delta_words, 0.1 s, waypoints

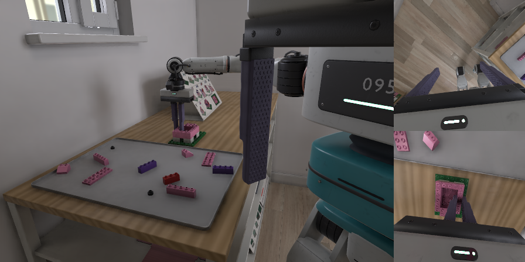R -87 335 976, 0 100 1, -93 -1 36, 14. L 88 122 159, 0 100 0, -48 0 88, 128. Base. Camera 386, -1 34 94, 100 3 0

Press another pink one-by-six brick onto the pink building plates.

R right 0 tipaway 0 open 11 L right 1 near 1 B500500500
